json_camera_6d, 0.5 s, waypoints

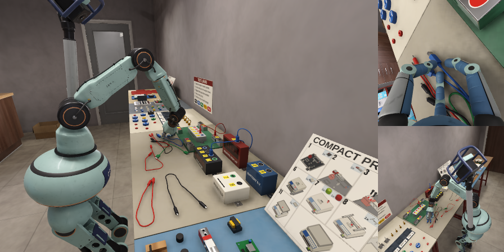R -155 61 1300, -36 51 78, 41 84 -36, 21, tips 0 -17 146, 17 7 147, -17 7 146. Base. Camera 499, -1 -94 -33
{"arm": {"position": [-0.155, 0.061, 1.300], "rotation": [0.841, -0.190, 0.507, 0.405, 0.842, -0.357], "gripper": 0.021, "thumb": [0.000, -0.017, 0.146], "index": [0.017, 0.007, 0.147], "middle": [-0.017, 0.007, 0.146]}, "base": [0.000, 0.000, 0.000]}

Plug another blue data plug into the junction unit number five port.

{"arm": {"position": [-0.157, 0.066, 1.303], "rotation": [0.841, -0.187, 0.508, 0.404, 0.842, -0.358], "gripper": 0.000, "thumb": [0.000, -0.013, 0.146], "index": [0.006, 0.004, 0.142], "middle": [-0.006, 0.004, 0.143]}, "base": [0.000, 0.000, 0.000]}
